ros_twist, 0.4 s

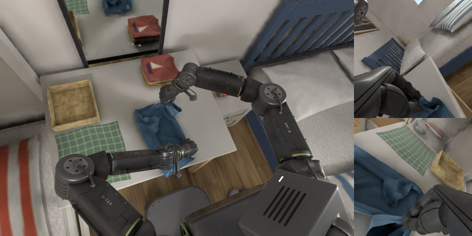R 563 -19 904, -2 -19 -98, 9 98 -19, 0, tips 13 34 105, 20 37 104, 6 42 106, -8 36 47, -18 35 43. L 334 -43 857, 4 -27 -96, -14 95 -27, 0, tips 12 -33 105, 22 -39 105, 6 -41 106, -8 -36 47, -18 -35 43. Base. Camera 190 221 1748, 32 -27 -91, -35 -92 15

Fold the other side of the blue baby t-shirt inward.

right_twist: {linear: {x: -0.010, y: 0.077, z: -0.012}, angular: {x: -0.17, y: 0.02, z: 0.09}}
right_gripper: {position: 0.001}
right_thumb: {thumb_x: 0.000, thumb_y: 0.000, thumb_z: 0.000}
right_index: {index_x: 0.000, index_y: 0.000, index_z: 0.000}
right_middle: {middle_x: 0.000, middle_y: 0.000, middle_z: 0.000}
right_ring: {ring_x: 0.000, ring_y: 0.000, ring_z: 0.000}
right_little: {little_x: 0.000, little_y: 0.000, little_z: 0.000}
left_twist: {linear: {x: -0.007, y: 0.039, z: -0.007}, angular: {x: -0.21, y: -0.01, z: -0.02}}
left_gripper: {position: 0.000}
left_thumb: {thumb_x: 0.000, thumb_y: 0.000, thumb_z: 0.000}
left_index: {index_x: 0.000, index_y: 0.000, index_z: 0.000}
left_middle: {middle_x: 0.000, middle_y: 0.000, middle_z: 0.000}
left_ring: {ring_x: 0.000, ring_y: 0.000, ring_z: 0.000}
left_little: {little_x: 0.000, little_y: 0.000, little_z: 0.000}
cmd_vel: {linear: {x: 0.000, y: 0.000}, angular: {z: 0.000}}
